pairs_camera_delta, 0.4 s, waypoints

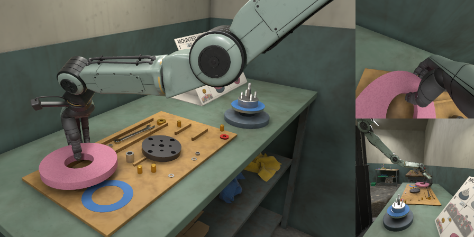R -290 88 892, 4 95 32, -40 -28 87, 53, tips 21 20 149, 28 93 150, 5 92 150, -16 87 145. Base. Camera 493, 0 -91 -41

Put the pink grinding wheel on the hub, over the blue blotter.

position x=+20 y=-33 z=+2 rotation rx=-0.1 ry=-0.8 rz=-0.7 grip=-15 thumb thumb_x=+5 thumb_y=+56 thumb_z=-21 index index_x=-1 index_y=-36 index_z=-10 middle middle_x=+0 middle_y=-19 middle_z=-5 ring ring_x=+1 ring_y=-8 ring_z=-2 | base forward=+0 left=+0 turn_left=+0.0
